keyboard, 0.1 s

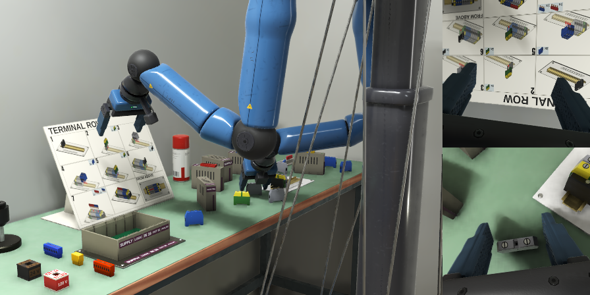R 100 459 1722, -14 71 69, 98 0 20, 62. L -263 243 1482, -37 74 56, -83 0 -55, 94. Base. Camera 490, 0 20 98, 100 0 0

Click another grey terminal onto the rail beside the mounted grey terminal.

R> x40
